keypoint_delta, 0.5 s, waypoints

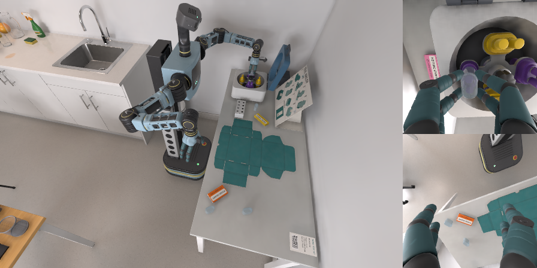R -51 822 546, 0 100 0, 57 0 83, 112, tips 19 -66 131, 19 66 131, -19 66 131, -19 -66 131. L 408 948 1383, 0 100 -1, -28 -1 -96, 17, tips 19 15 129, 19 -18 130, -19 -18 130, -19 18 130. Base. Camera 1094, -1 79 61, 100 1 0

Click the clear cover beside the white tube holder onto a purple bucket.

R499500499501501501501500501t500500500i500500500m500500500r500500500 L500504499504499515495499486t499472484i500543469m500543470r500458471 B500500500
